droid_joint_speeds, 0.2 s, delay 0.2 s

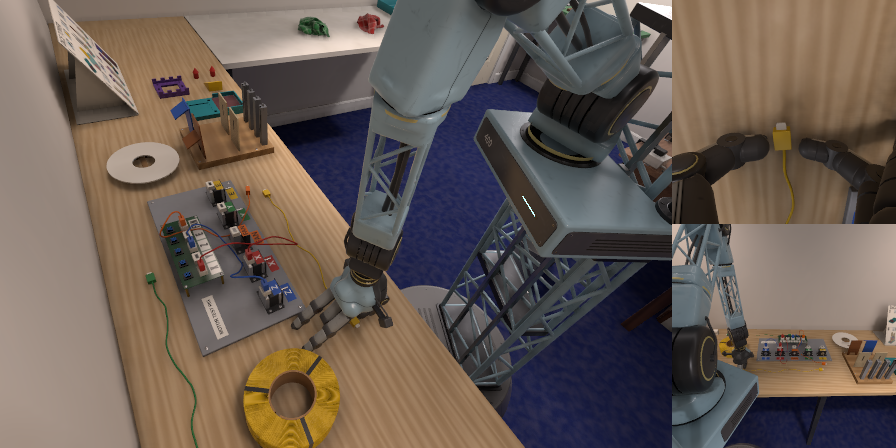R joints -31 57 -7 131 -35 -10 39, 441 171 3, 0 -1 -100, 92 38 -1, 30, tips 0 -28 157, 30 125 157, 0 26 159, -30 124 157. Torso joints 666. Base. Camera 601 589 762, -14 -68 -72, -99 7 12

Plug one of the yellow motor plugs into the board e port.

[0.01, 0.00, 0.01, -0.01, 0.00, 0.01, 0.00, 0.86, 0.000, 0.007, 0.000, 0.000, 0.000, 0.000, 0.000, -0.010, -0.003, 0.000, 0.000, 0.000, -0.001, 0.000, 0.000, 0.00]
